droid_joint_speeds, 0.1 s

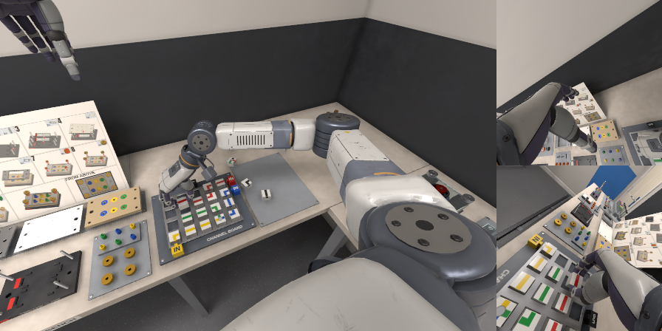R joints 68 46 -78 102 90 -55 -27, 515 -104 920, 0 0 -100, 24 97 0, 24, tips 15 26 124, 24 65 126, 7 66 125, -10 43 57, -22 41 52. L joints 111 5 -72 65 69 -97 56, 624 -30 1295, 0 0 -100, -100 0 0, 96, tips 15 12 123, 21 -106 124, 4 -106 125, -13 -107 122, -28 -104 102. Torso joints 716. Base. Camera 114 -49 1429, 56 -42 -71, -61 -79 0

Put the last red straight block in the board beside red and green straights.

[-0.12, 0.01, -0.07, 0.03, -0.28, 0.20, 0.30, 0.90, 0.000, 0.000, 0.000, 0.000, 0.000, 0.000, 0.000, 0.000, 0.000, 0.000, 0.000, 0.000, 0.000, 0.000, 0.000, 0.00, 0.00, 0.00, 0.00, 0.00, 0.00, 0.00, 0.00, 0.000, 0.000, 0.000, 0.000, 0.000, 0.000, 0.000, 0.000, 0.000, 0.000, 0.000, 0.000, 0.000, 0.000, 0.000, -0.001, 0.000, 0.000, 0.00]
